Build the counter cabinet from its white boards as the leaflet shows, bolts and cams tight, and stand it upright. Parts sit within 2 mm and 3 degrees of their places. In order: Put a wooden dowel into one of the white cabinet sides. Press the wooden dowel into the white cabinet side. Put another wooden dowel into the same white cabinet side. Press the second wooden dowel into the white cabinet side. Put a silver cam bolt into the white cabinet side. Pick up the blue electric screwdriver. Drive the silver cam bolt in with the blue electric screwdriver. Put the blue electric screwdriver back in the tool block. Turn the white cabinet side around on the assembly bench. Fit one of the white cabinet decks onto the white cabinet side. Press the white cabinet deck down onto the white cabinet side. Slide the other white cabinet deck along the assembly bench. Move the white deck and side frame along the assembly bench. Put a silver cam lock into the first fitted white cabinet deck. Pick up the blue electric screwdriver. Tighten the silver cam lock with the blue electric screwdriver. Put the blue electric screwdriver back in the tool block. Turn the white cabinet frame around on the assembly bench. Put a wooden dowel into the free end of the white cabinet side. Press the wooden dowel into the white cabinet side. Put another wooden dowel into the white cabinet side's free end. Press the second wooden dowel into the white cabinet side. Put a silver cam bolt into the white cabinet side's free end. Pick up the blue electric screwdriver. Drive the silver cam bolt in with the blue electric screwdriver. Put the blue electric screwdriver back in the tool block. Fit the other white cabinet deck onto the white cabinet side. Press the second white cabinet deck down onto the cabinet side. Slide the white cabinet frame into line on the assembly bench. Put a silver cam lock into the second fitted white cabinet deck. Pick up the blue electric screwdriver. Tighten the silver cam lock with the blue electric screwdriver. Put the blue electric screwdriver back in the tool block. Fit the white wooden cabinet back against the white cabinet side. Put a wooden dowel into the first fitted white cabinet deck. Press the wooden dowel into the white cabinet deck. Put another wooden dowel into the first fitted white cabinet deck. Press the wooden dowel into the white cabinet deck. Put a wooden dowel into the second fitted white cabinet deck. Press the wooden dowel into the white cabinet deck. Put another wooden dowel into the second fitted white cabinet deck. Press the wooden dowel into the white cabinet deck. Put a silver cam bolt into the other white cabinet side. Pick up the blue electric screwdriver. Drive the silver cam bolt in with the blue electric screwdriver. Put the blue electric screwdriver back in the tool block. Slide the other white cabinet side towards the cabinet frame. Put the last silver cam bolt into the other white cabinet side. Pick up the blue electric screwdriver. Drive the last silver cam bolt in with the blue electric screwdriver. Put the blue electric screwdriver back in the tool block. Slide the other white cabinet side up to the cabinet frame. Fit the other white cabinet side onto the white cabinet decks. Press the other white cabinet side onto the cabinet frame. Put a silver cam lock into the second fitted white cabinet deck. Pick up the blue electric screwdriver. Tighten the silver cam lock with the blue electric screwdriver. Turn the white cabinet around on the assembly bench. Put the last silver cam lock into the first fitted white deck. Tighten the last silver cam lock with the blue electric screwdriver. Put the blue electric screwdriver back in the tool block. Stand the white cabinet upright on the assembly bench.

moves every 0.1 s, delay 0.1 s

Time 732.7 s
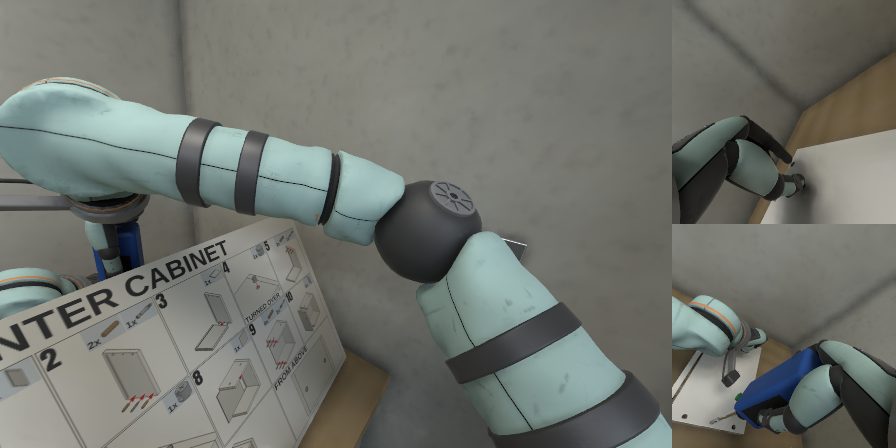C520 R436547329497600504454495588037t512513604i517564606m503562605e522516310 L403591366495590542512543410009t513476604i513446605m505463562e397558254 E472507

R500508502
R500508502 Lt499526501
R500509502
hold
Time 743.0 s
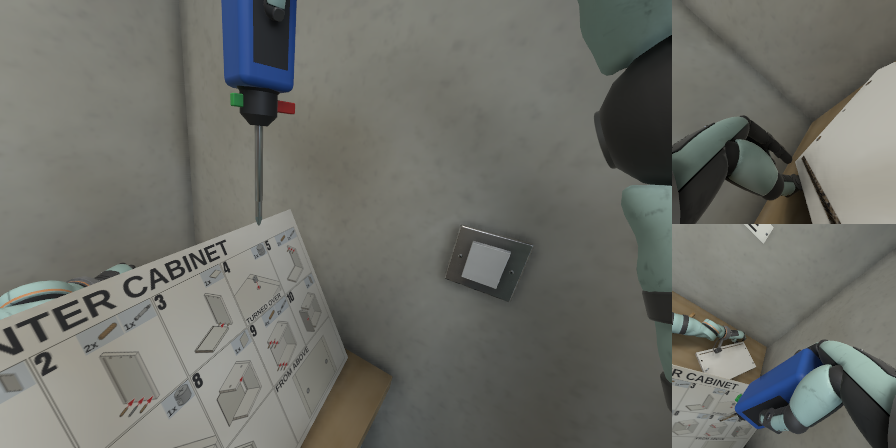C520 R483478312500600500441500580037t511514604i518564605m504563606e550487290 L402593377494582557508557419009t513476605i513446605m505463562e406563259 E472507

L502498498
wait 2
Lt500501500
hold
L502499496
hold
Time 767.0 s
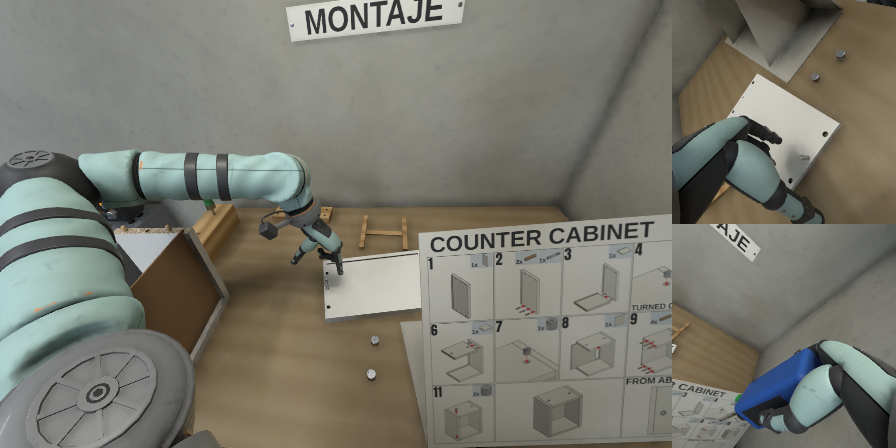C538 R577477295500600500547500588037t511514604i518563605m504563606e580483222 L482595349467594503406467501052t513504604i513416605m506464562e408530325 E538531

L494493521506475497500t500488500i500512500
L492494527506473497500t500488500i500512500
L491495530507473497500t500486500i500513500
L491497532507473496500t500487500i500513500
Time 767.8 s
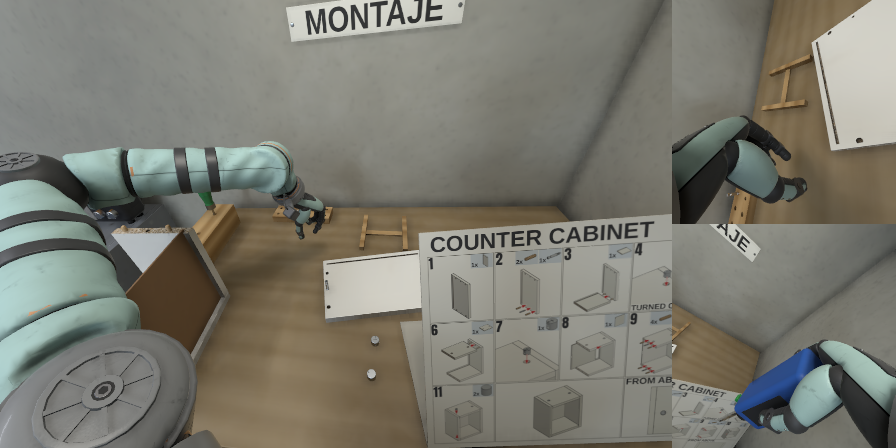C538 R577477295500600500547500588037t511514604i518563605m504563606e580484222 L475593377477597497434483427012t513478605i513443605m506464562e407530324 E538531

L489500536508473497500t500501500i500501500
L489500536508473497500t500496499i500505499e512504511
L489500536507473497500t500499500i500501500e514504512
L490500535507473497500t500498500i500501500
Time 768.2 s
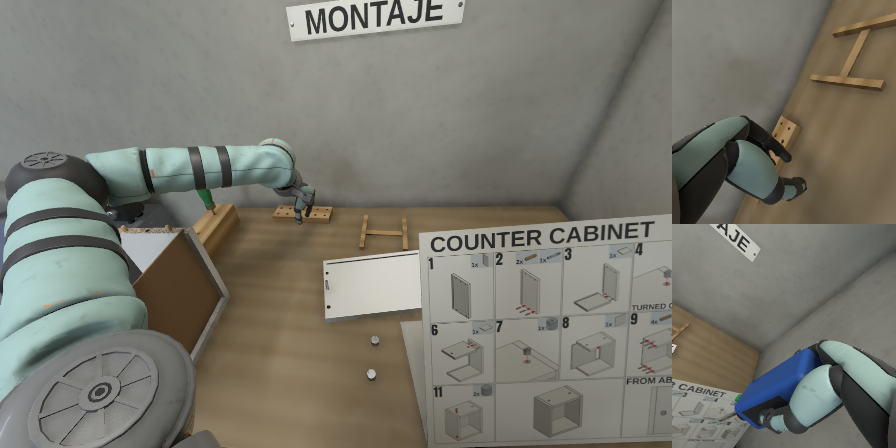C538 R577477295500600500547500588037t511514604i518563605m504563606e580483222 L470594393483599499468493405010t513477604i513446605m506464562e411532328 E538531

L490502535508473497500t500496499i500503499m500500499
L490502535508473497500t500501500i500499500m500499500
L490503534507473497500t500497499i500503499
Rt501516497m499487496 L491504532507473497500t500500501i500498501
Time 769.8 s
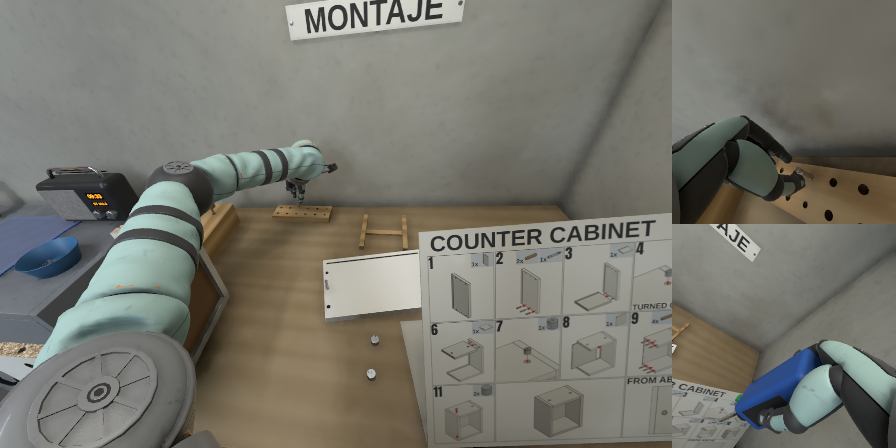C538 R577477295500600500547500588037t511513604i518563605m502563606e580483222 L461602425492599511561513422009t513476604i513445605m506463562e436545342 E538531

L499511500
L499509499500500500500
L500504498
hold
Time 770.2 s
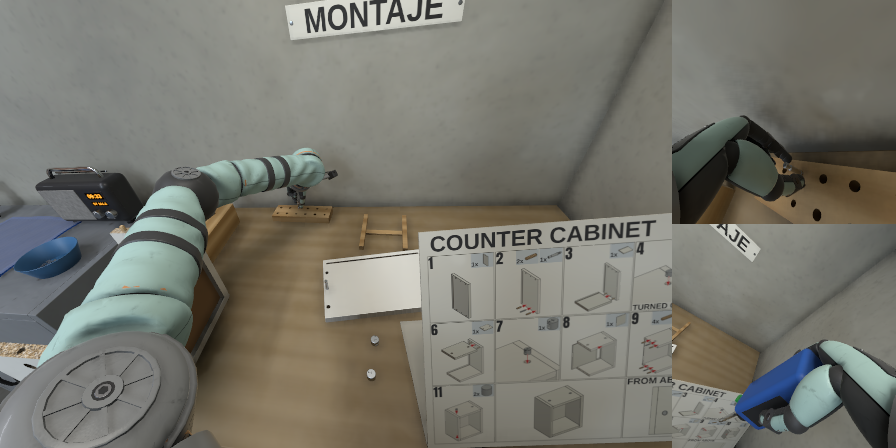C538 R577477295500600500547500588037t511513604i518563605m503563606e580483221 L461607426492599510561513422009t513476604i513445605m506463562e437547343 E538531

hold
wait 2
Lt500495500i501505500
hold
Lt500495500
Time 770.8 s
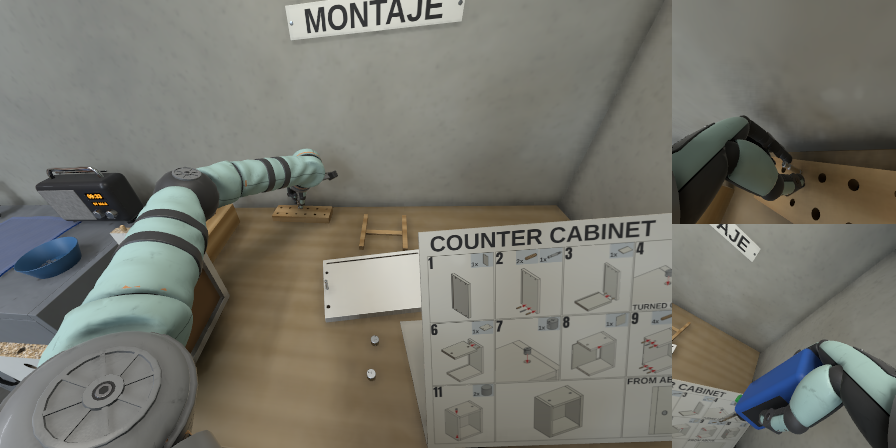C538 R577477295500600500547500588037t511513604i518563605m503563606e580483221 L461607426492599510561513422005t513473605i513448605m506463562e437547343 E538531

Lt500498500
Lt500496499i500505499m500500498
Lt500499500i500501500m500501500
Lt500496499i500504499m500500499
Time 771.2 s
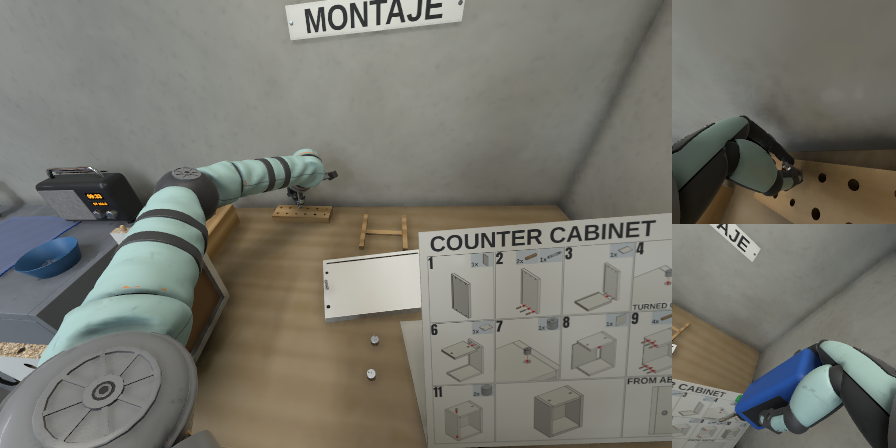C538 R577477295500600500547500588037t511513604i518563605m503563606e580483221 L461607426492599510561513422000t513470604i513452605m506463561e437547343 E538531

Lt500496499m500500498
Li500504499m500500497
Li500502499
Lm500500497
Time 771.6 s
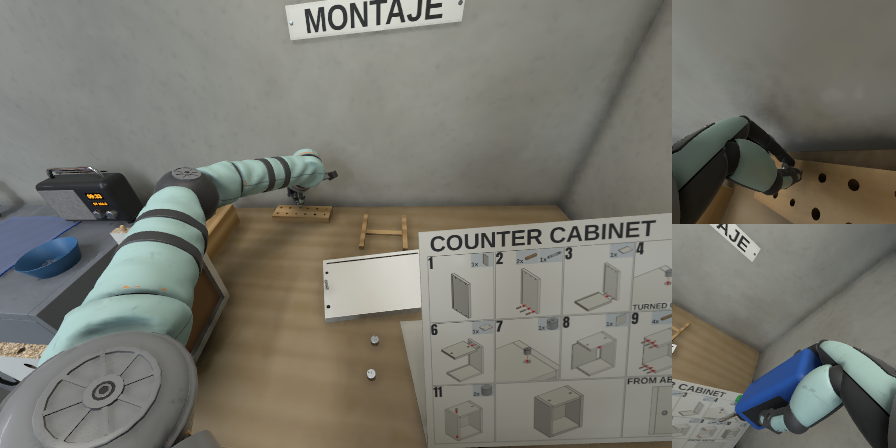C538 R577477295500600500547500588037t511513604i518563605m503563606e580483221 L461607426492599510561513422000t513468604i514453605m506463559e437547343 E538531

Li500502499
hold
L500496499
L500495499e505497501
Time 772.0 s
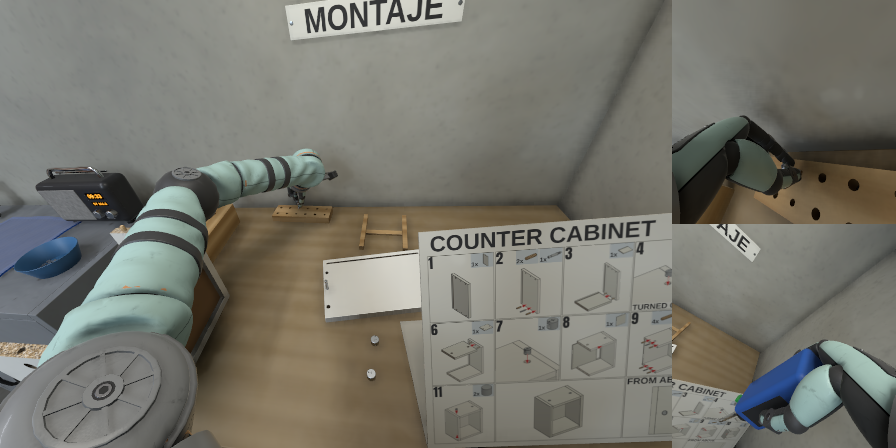C538 R577477295500600500547500588037t511513604i518563605m503563606e580483221 L461607426492599510561513422000t513468604i514453605m506463557e437547343 E538531

L500495498
L500495498
hold
L500497498
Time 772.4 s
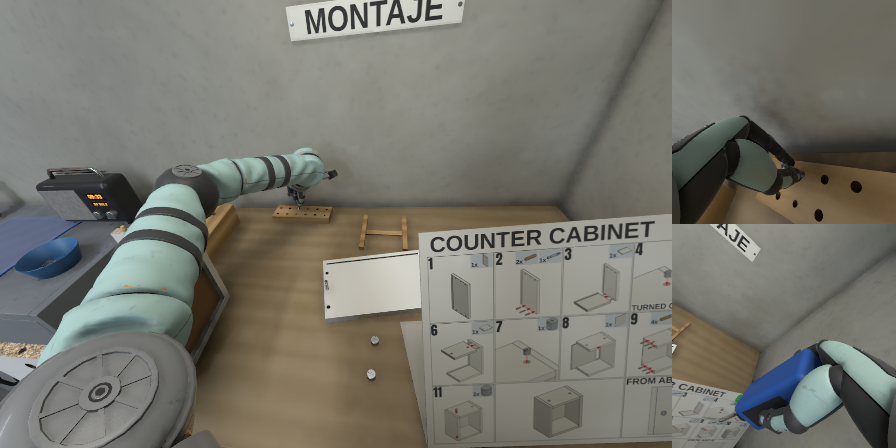C538 R577477295500600500547500588037t511513604i518563605m503563606e580483221 L461606426492599510561513422000t513468604i514453605m506463557e437546343 E538531

hold
hold
L500494498
L500489498
L500485498
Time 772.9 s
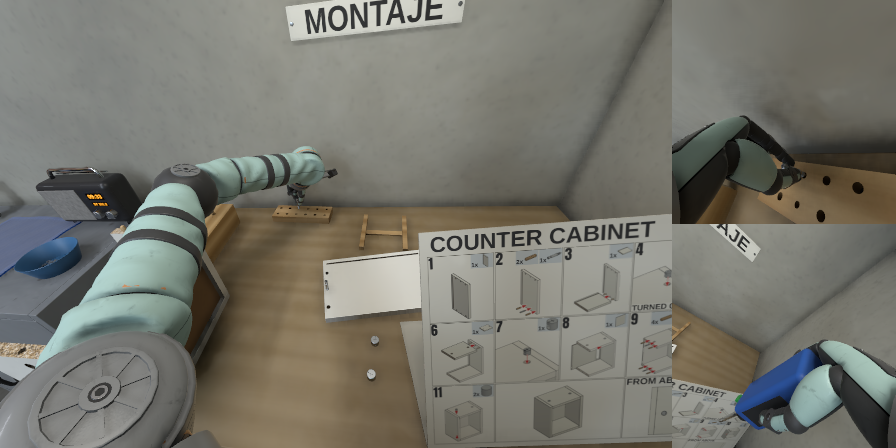C538 R577477295500600500547500588037t511513604i518563605m503563606e580483221 L461604426492599510561513422000t513468604i514453605m506463557e437545343 E538531

L502483497500502500500i501503499
L511483488500511500500
L522485477500520500500
L531489467500524500500
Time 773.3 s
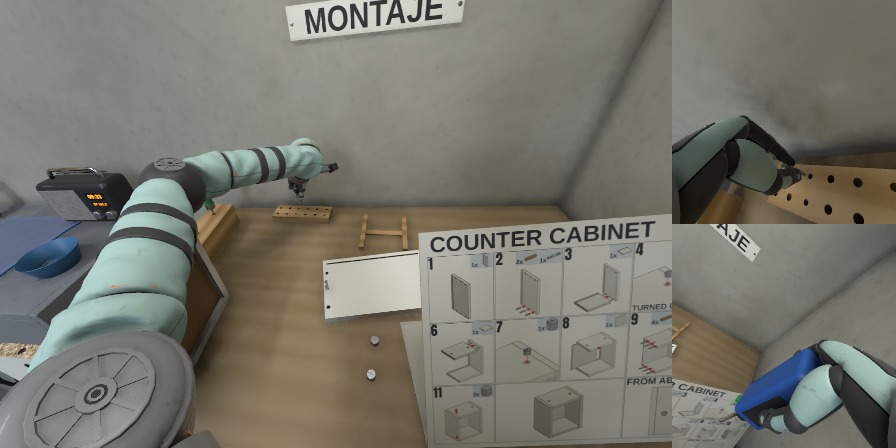C538 R577477295500600500547500588037t511513604i518563605m503563606e580483221 L466598421493599512547514413000t513468604i514453605m506463557e431541340 E538531

L537493461500525500500
L541495459500524500500
L542496460499522499500
L542498460499521499500
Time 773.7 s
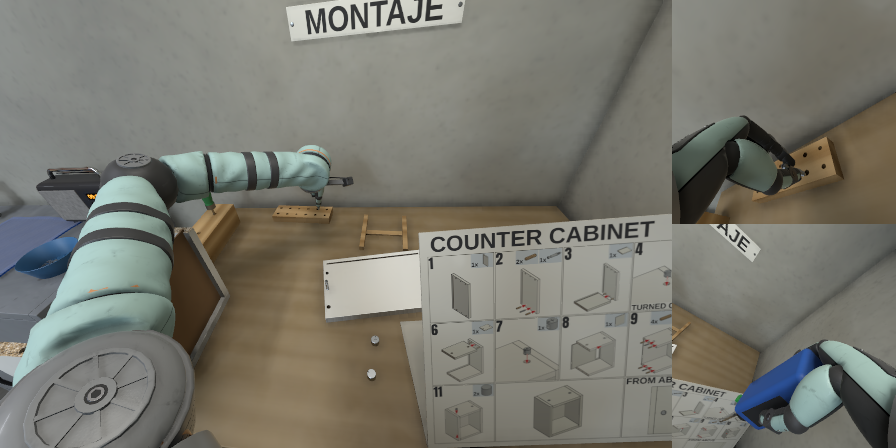C538 R577477295500600500547500588037t511513604i518563605m503563606e580483222 L483596405498599514514514402000t513468604i514453604m506463557e425538338 E538531

L541498459500522500500e504497500
L541499459499521500500e506497502
L541499459499521500500e508500504
L542500459500521499500e511502505
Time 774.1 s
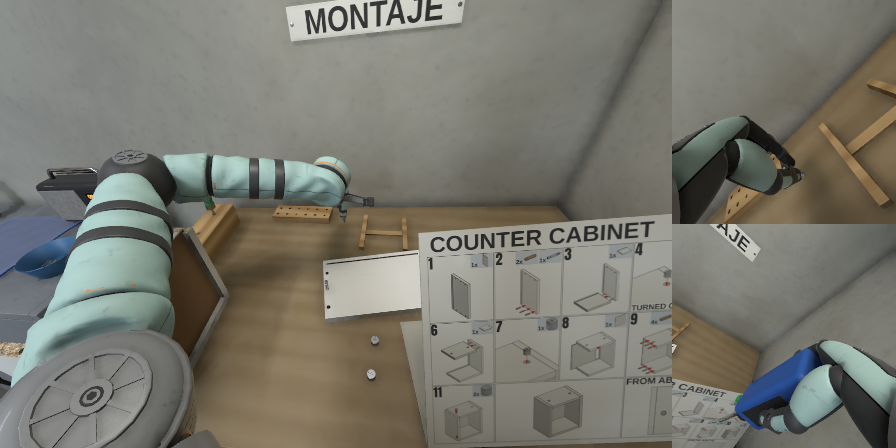C538 R577477295500600500547500588037t511513604i518563605m503563606e580483222 L501597388502599514483514402000t513468604i514453604m506463557e426537338 E538531

L542500459500521499500t501497499m500500499
L541501460499521500500
L540501460499521500500
L541502460500522499500
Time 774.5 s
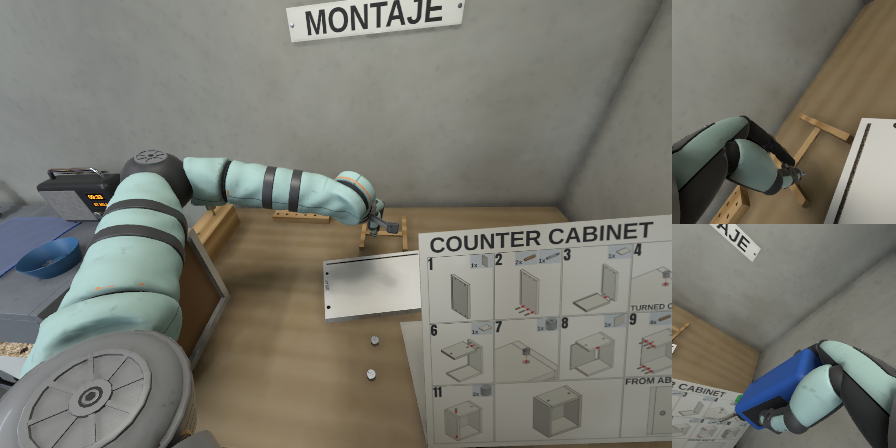C538 R577477295500600500547500588037t511513604i518563605m503563606e580484222 L519598371506599512454513412000t513468604i514453605m506463556e433539341 E538531

L541504460500523499500
L540506460500524500500e524507507
L536508463500524500500
L526509474500521499500
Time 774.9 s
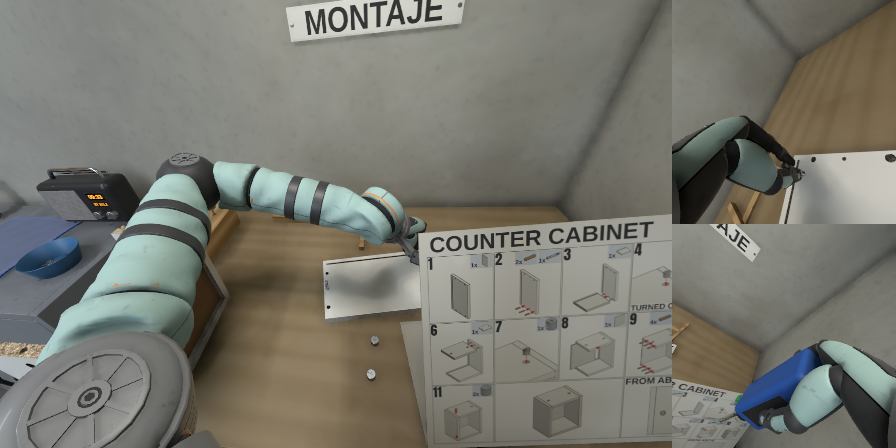C538 R577477295500600500547500588037t511513604i518563605m503563606e580483222 L537601354510599510426514434000t513468604i514453605m506463556e443542344 E538531

L515509485499516499500
L506505493499509500500
L501501497500503500500
hold
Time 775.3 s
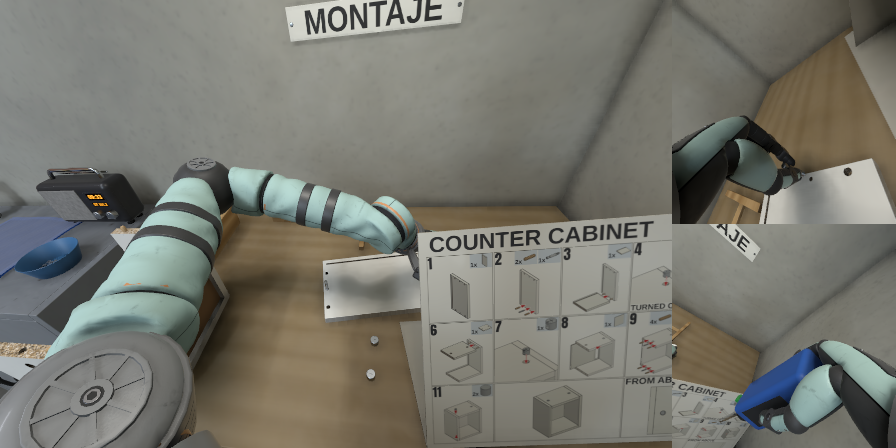C538 R577477295500600500547500588037t511513604i518563605m503563606e580483222 L541604350511599508417514447000t513468604i514453605m506463556e444544344 E538531

hold
Rt498516497m501488496 L500501499499500504500
L501502499499500507500
L501500498499500505500
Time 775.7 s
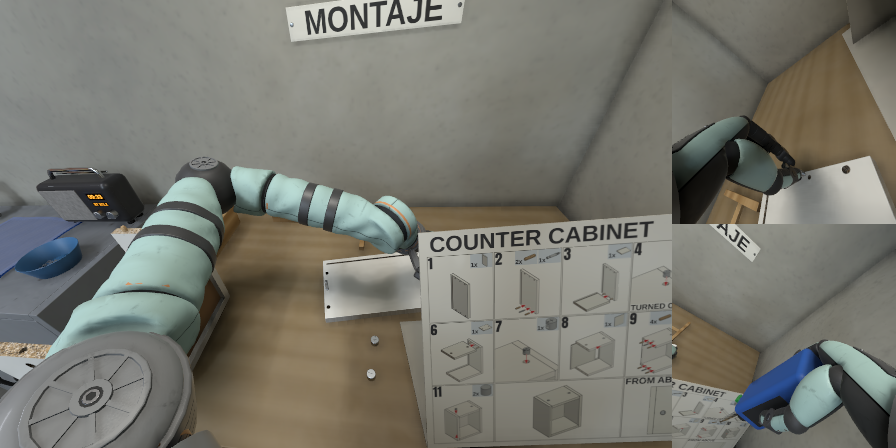C538 R577477295500600500547500588037t510514604i518563605m503563606e580483222 L541605350506600507416509447000t513468604i514453605m506463556e447544345 E538531

L500499498
hold
hold
L499499500
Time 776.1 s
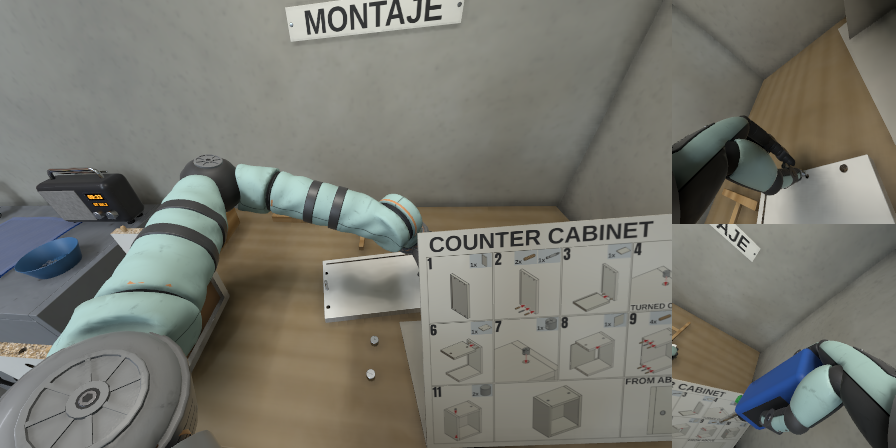C538 R577477295500600500547500588037t510514604i518563605m504563606e580483222 L541605350505600506416507446000t513468604i514453605m506463556e447544345 E538531

L499500500
L500500499
Rt500516497 L500501499
L499502499
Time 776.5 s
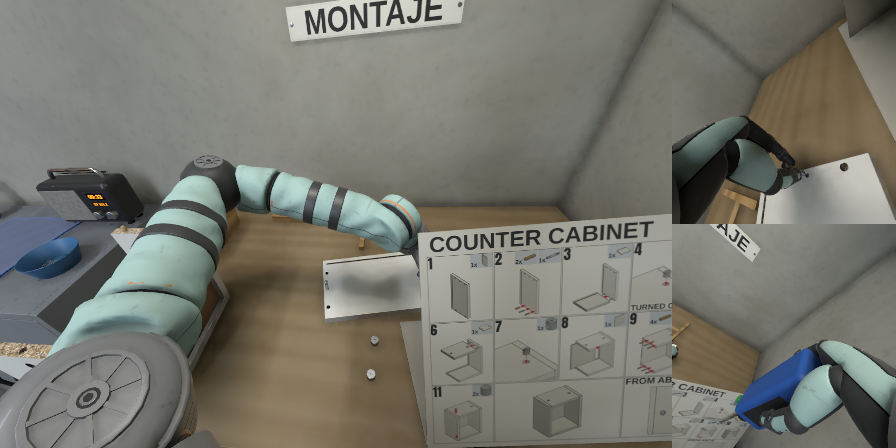C538 R577477295500600500547500588037t510514604i518563605m504563606e580483222 L541606351505600506416507446000t513468604i514453605m506463556e447544345 E538531

L499502498
hold
L500500499500501501500
L500500499501507500500t500499500
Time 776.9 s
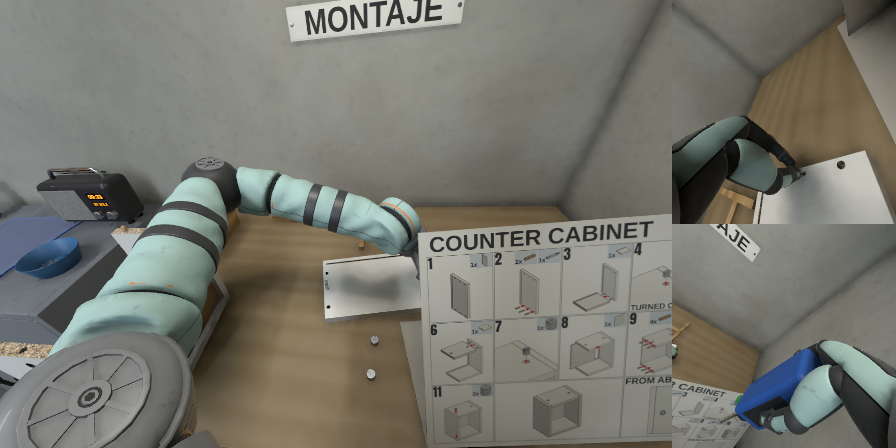C538 R577477295500600500547500588037t510514604i518563605m504563606e580483222 L541607351504600506416507447000t514466603i514455604m506463556e447545345 E538531

L500499499500513500500
L499498499500516500500t499502501i499497501m500500506
L499498499500518500500t500499500i499500500m500500504
Rt501516497 L499499499500518500500m500500502
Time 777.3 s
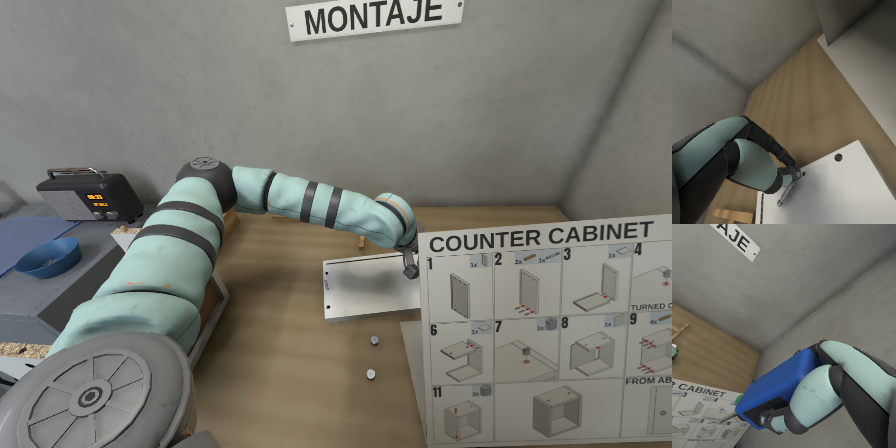C538 R577477295500600500547500588037t510514604i518563605m504563606e580483222 L540607350505600505406507468000t513467604i514453604m506463560e445544344 E538531

L500498499500518500500t500501500i500498500m500500502
L500498499500518500500t500503501i500499501
L500498499500517500500t499503501e502497500
L500498499500511500500
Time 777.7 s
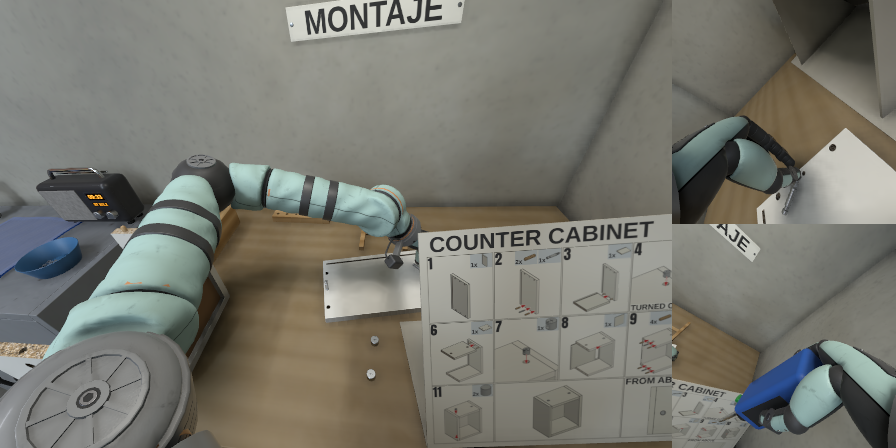C538 R577477295500600500547500588037t510513604i518563605m504563606e580483222 L541607351507600503400507494000t513468604i514452605m506464562e445543344 E538531

Li500499500
Li500499500
hold
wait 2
L500493498
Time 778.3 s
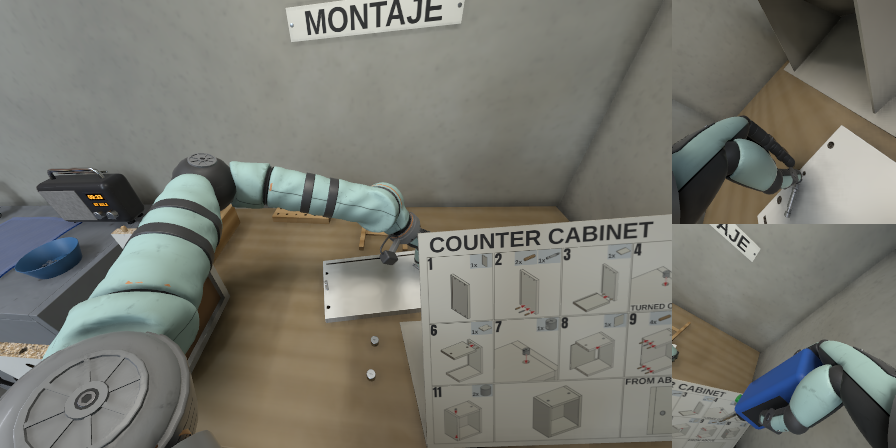C538 R577477295500600500547500588037t510513604i518563605m504563606e580483222 L541607351507600503400507497000t512469605i514452605m506463562e445543344 E538531

L500487498
L499481499
L499476499
L500468498
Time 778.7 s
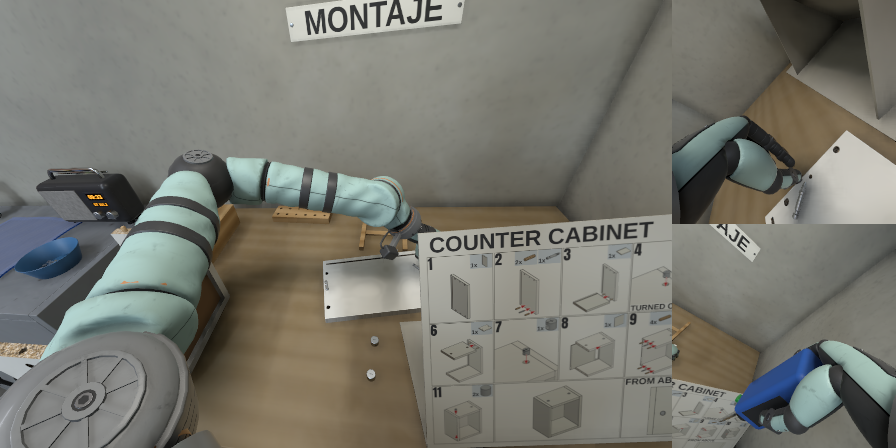C538 R577477295500600500547500588037t510513604i518563605m504563606e580483222 L541602351507600503400507497000t512469605i514452605m506463562e444539344 E538531

L500461498
L500454499
L500449499
L500447498
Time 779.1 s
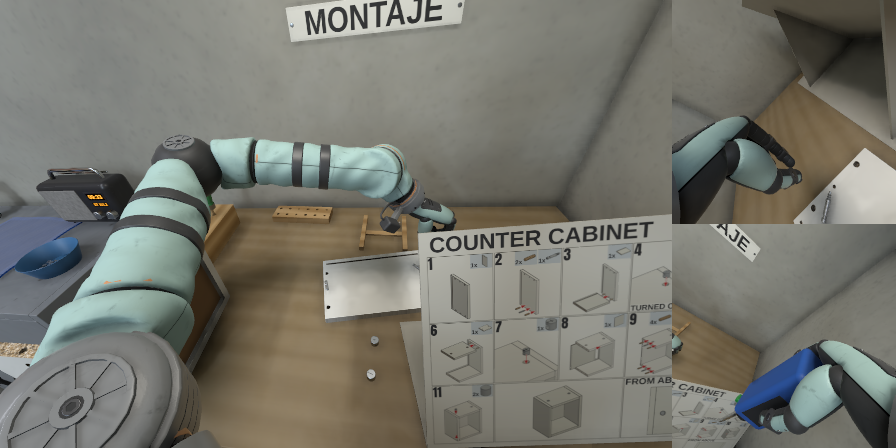C538 R577477295500600500547500588037t511513604i518563605m504563606e580483222 L541584351507600503400507497000t512469605i514452605m506463562e442532342 E538531

L500446498e501478494
L500447498
L500449499
L500460499
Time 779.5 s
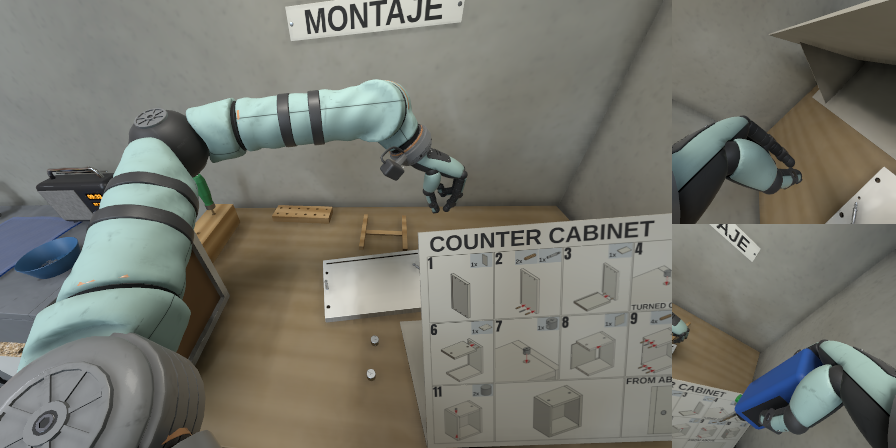C538 R577477295500600500547500588037t511513604i518563605m504563606e580483222 L541561351507600503400507497000t512469605i514452605m506463562e442523339 E538531

L500474498
L500487498
hold
hold
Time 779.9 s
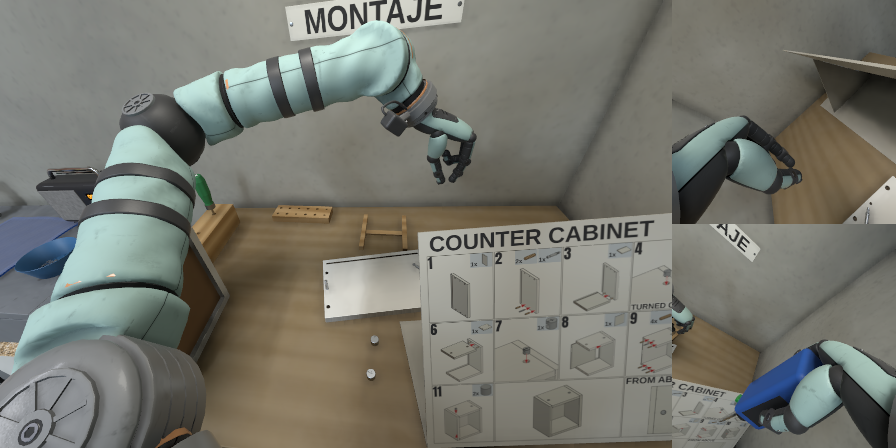C538 R577477295500600500547500588037t511513604i518563605m504563606e580483222 L541552351507600503400507497000t512469605i514452605m506463562e443521339 E538531

hold
hold
hold
L499499499
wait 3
B498501503
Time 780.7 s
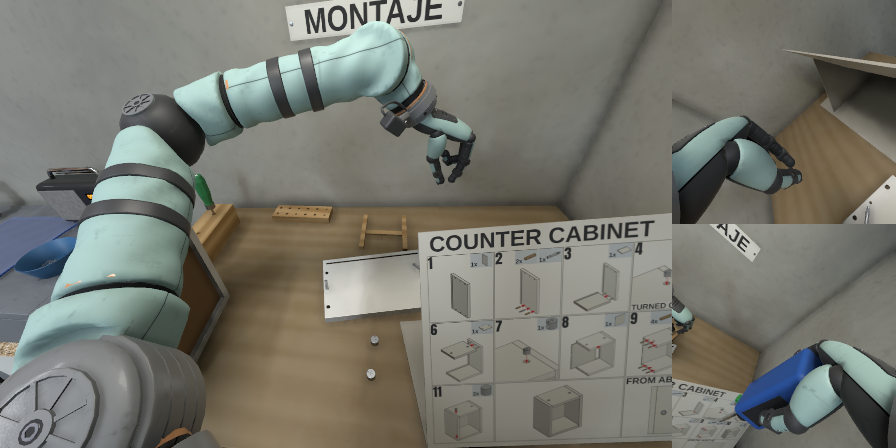C538 R577477295500600500547500588037t511513604i518563605m504563606e580483222 L540552351507600503400507497000t512469605i514452605m506463562e443521339 E538531

B494503513
B487506527
B480510541
B475513553
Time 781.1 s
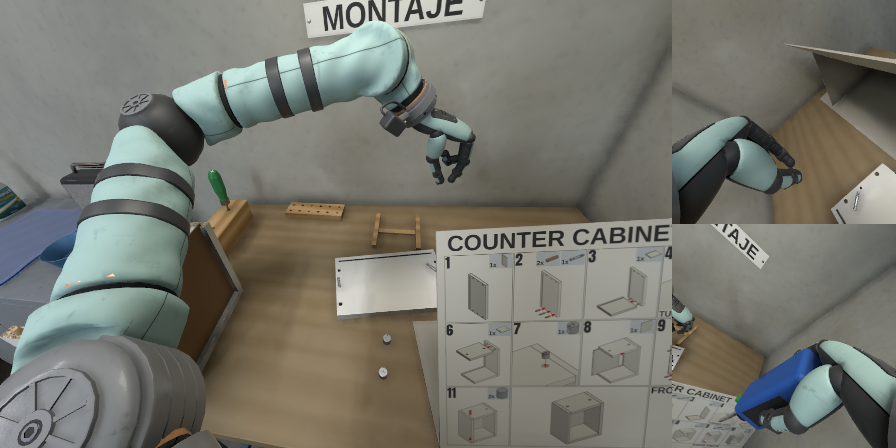C538 R577477295500600500547500588037t510513604i518563605m504563606e578483221 L540552350506600503400506497000t512469605i514452605m506463562e440520338 E538531

B470514562
B467515568
Rt501516498i499494499 B465516572
B465516572
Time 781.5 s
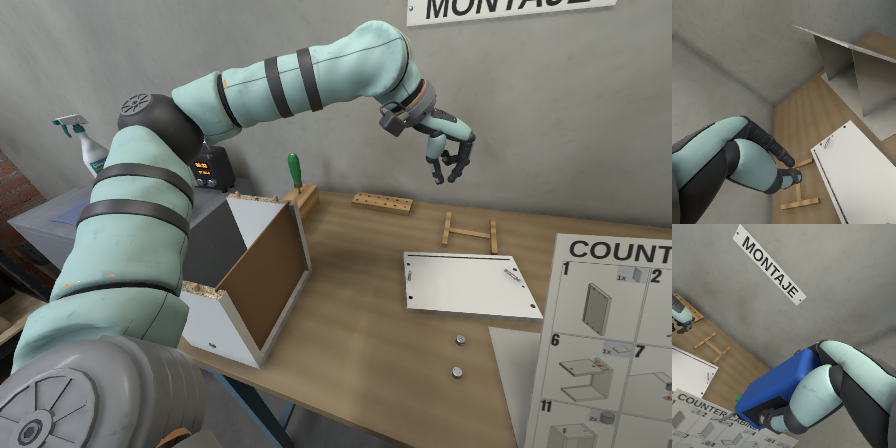C538 R577477295500600500547500588037t511513604i518563605m504563606e580483221 L540552350507600503400507497000t512469605i514452605m506463562e443521338 E538531

B467515570
L501498497 B470514564
B474512555
B479510543
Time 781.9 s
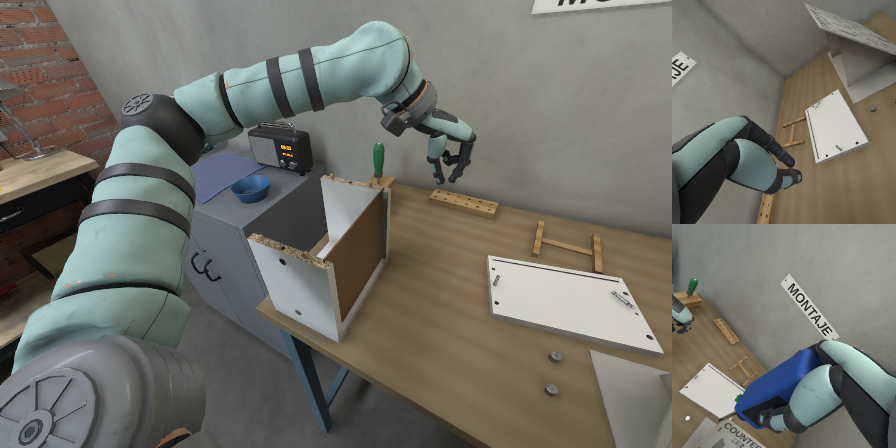C538 R577477295501600500548500588037t511513605i517563605m504563606e581483222 L541552351507600503400507497000t512469605i514452605m506463562e444521339 E538531

B485507531
B492504517
B499502508
B507503512
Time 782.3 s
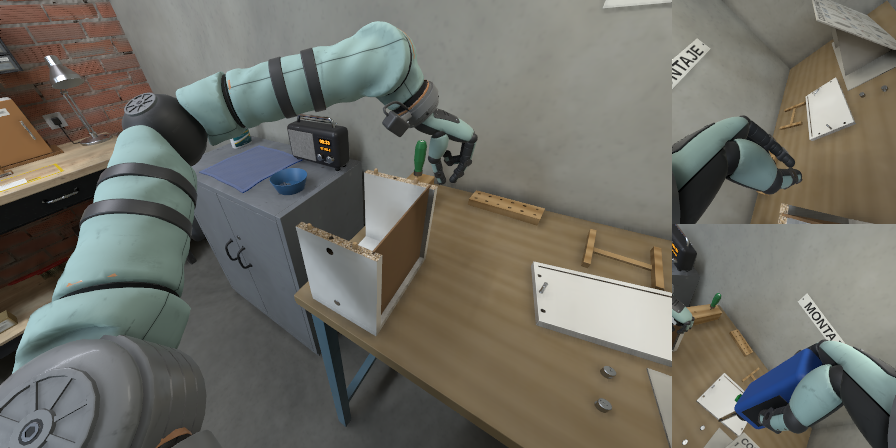C538 R578477295500600500548499588037t511513605i517563605m504563606e581484223 L541552351507600503400507497000t512469605i514452605m506463562e445521339 E538531

B514507526
B520511541
B525515553
B529517562
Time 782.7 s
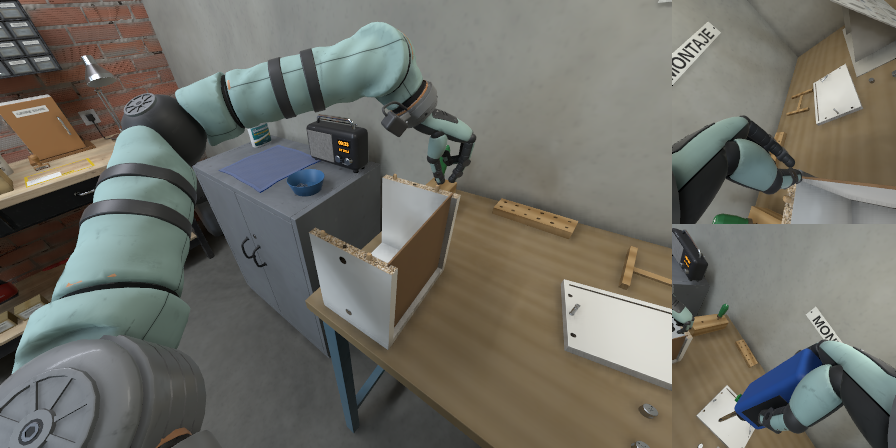C538 R577477296500600500547500588037t511513605i517563605m504563606e579484223 L541552351506600503400506497000t512469605i514452605m506463562e442521340 E538531

B532519569
B534520572
B534520572
B533520569
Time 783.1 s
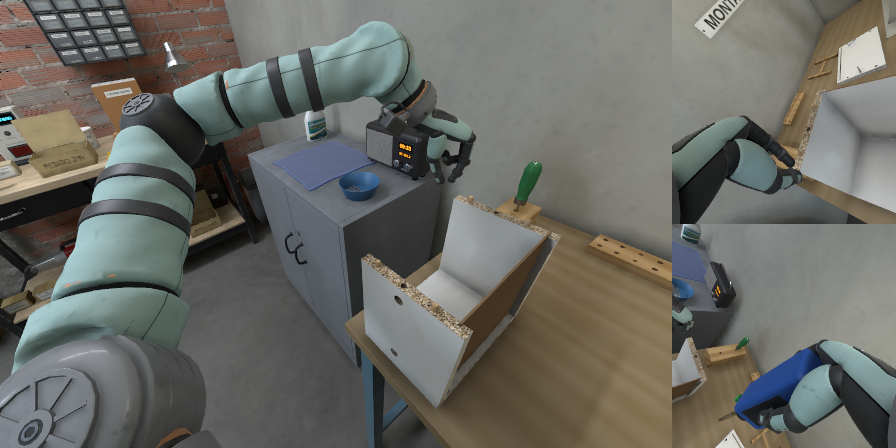C538 R577477295500600500547500588037t511513605i517563605m504563606e579483222 L540552351507600503400507497000t512469605i514452605m506463562e442521338 E538531

Rt499516497 B530518563
B525515554
B520512543
B514508530
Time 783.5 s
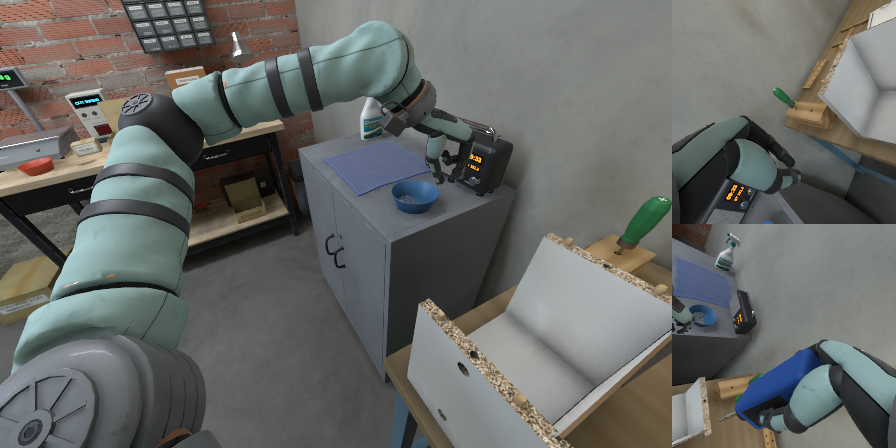C538 R577477295500600500547500588037t511514604i517563605m504563606e580483220 L540552350507600503400507497000t512469605i514452605m506463562e442520337 E538531

B507504515
hold
hold
hold
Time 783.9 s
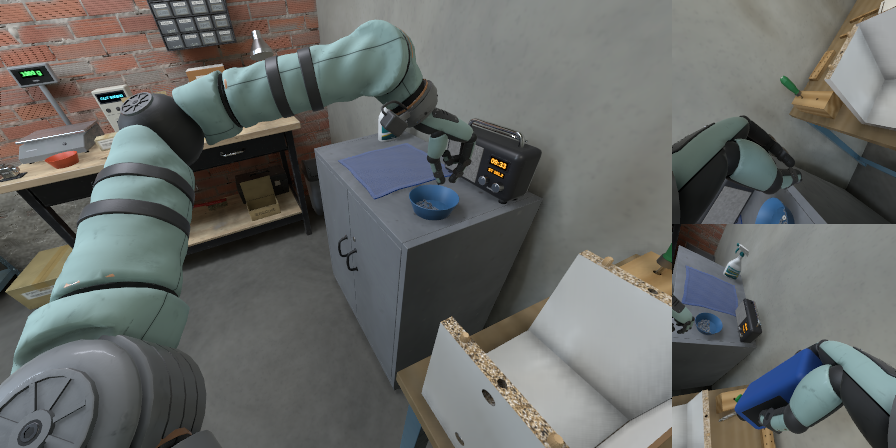C538 R577477294500600500547500588037t511513604i517563605m504563606e580483221 L540552350507600503400507497000t512469605i514452605m506463562e443521338 E538531

hold
hold
hold
hold
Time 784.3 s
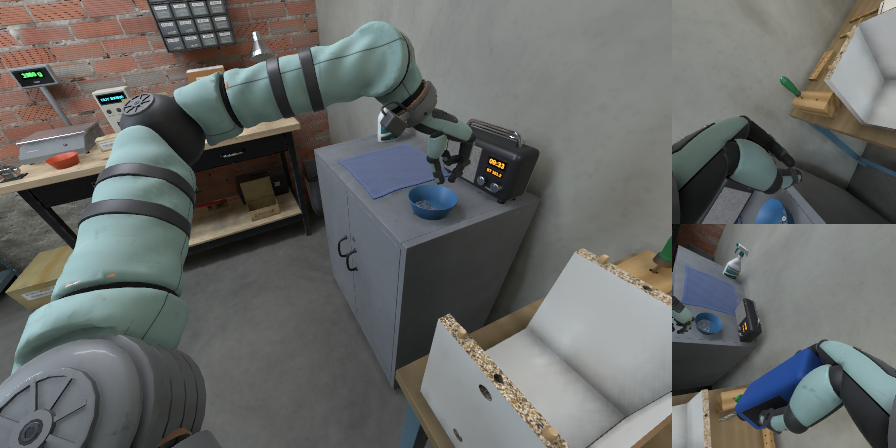C538 R577477295500600500548500588037t511513604i517563605m504563606e580483221 L541552351507600503400507497000t512469605i514452605m506463562e443521338 E538531

hold
hold
E490499
E466496
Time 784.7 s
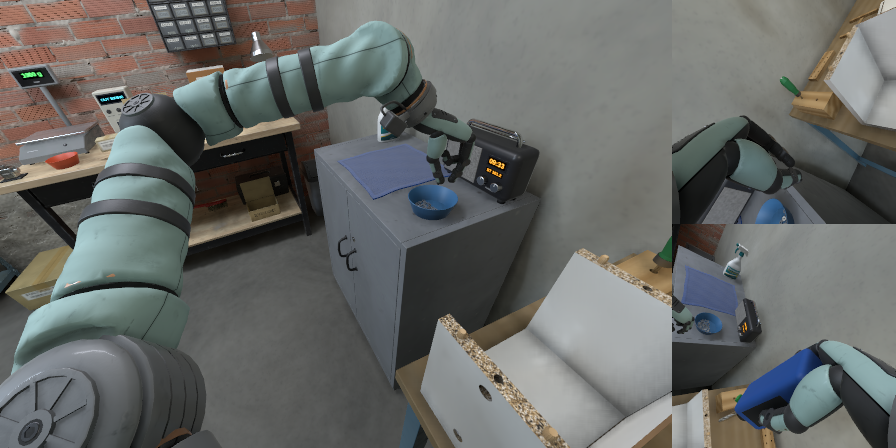C538 R576477296500600500547500588037t511513604i517563605m504563606e580483222 L540552351507600503400507496000t512469605i514452605m506463562e442521338 E538531

E433493
E402490
E384488
E383488
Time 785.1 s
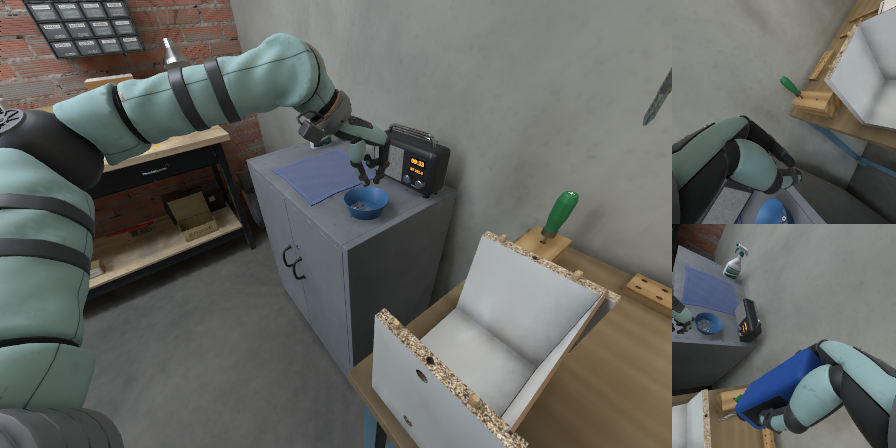C537 R550477318500600500513500599037t511513604i517563605m504563606e579483250 L496552357505600505408507462000t512469605i514452605m506463562e409521311 E518529

E400489
E433493
hold
hold
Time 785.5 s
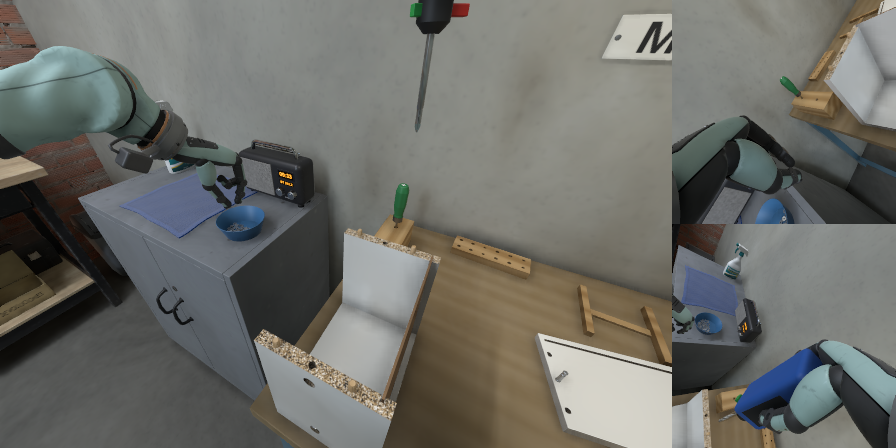C536 R518478329500600500479500598037t511513604i517563605m504563606e568484275 L454553348503600507426507433000t512469605i514452605m506463562e388521275 E497527

hold
hold
hold
hold
R502505506500505500500
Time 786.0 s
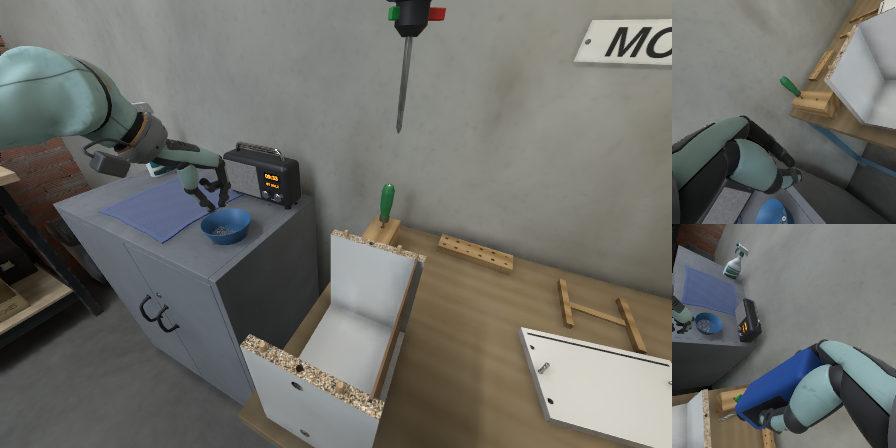C536 R516478329500600500477500597037t511513604i517563605m504563606e567484276 L452553347503600507427507432000t512469605i514452605m506463562e387521273 E497527

R504515516501510500500
R505530525501512500500
R506542530501513500500
R507547532501512500500
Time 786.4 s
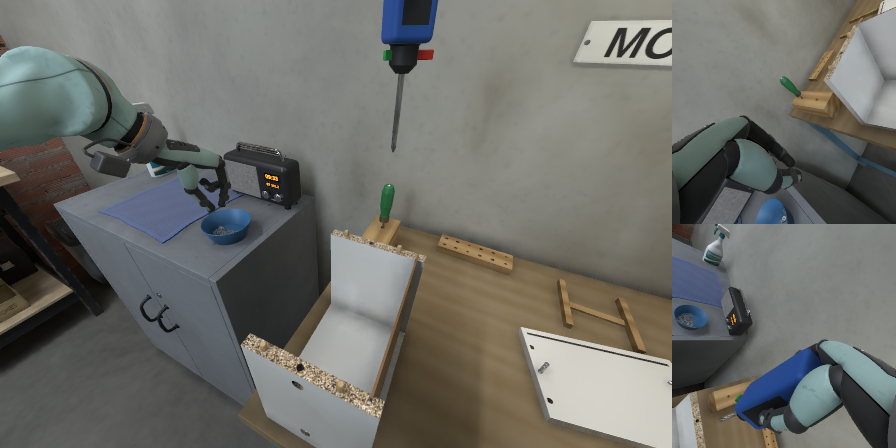C536 R518491340501600501494499600037t511513604i517563605m504563606e571488282 L452553347503600507427507432000t512469605i514452605m506463562e387521273 E497527

R507547531501511500500
R506548530501511500500
R505548529501511500500
R505548529501510500500
